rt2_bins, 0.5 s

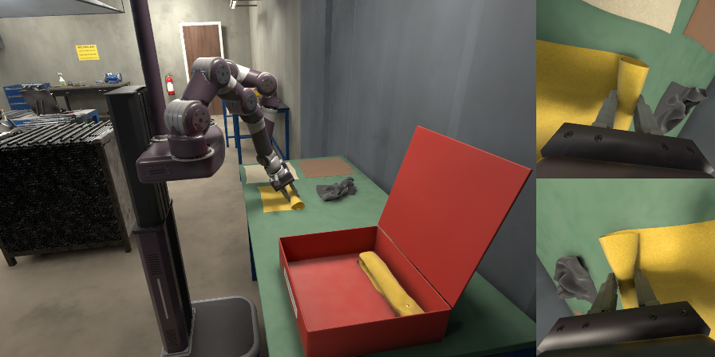R 424 74 27, 49 0 -87, -87 1 -49, 32. L 424 193 27, 49 -1 -87, 87 0 49, 31. Base. Camera 187 -1088 631, 10 91 -40, 99 -13 -4

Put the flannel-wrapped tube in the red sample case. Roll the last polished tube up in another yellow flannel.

0 127 128 128 127 131 127 143 128 127 129 128 132 128 130 128 128 128
